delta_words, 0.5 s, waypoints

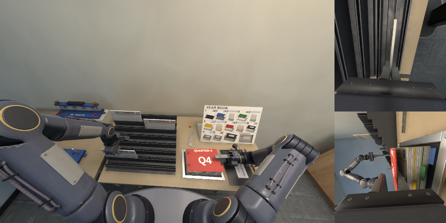R 315 719 299, -99 15 5, 15 99 -1, 36. L -301 662 317, 0 100 0, -6 0 -100, 5. Base. Camera 1595, 0 70 71, 100 0 0

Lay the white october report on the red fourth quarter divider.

R right 36 up 3 near 2 tipaway 1 close 8 L up 46 away 1 tipnear 1 close 4 B500500500
